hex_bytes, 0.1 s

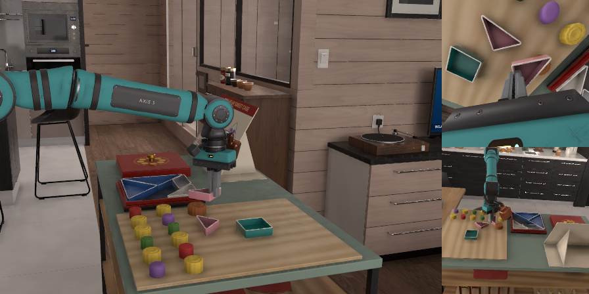R -13 424 1275, 0 100 -1, -89 1 45, 2. Camera 512, 0 23 97, 100 -1 0

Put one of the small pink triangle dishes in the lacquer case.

7CE90B7F88057FB9ADFFF
